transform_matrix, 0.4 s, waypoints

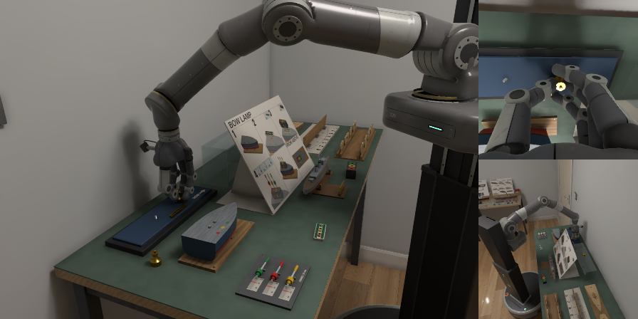R 641 -352 855, -5 -6 -100, -73 -67 8, 6, tips 0 -12 174, 30 -2 174, 0 18 178, -30 -2 174. Base. Camera 820 663 1334, -33 -88 -35, -93 36 -2
matrix: 0.676 -0.735 -0.050 0.641 -0.736 -0.674 -0.058 -0.352 0.010 0.076 -0.997 0.855; gripper: 0.006; thumb: 0.000 -0.012 0.174; index: 0.030 -0.002 0.174; middle: 0.000 0.018 0.178; ring: -0.030 -0.002 0.174
base: 0.000 0.000 0.000

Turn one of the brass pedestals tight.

matrix: 0.214 -0.974 -0.072 0.641 -0.977 -0.213 -0.015 -0.355 0.000 0.073 -0.997 0.843; gripper: 0.000; thumb: 0.000 0.004 0.167; middle: 0.000 0.002 0.173; ring: -0.030 -0.001 0.174
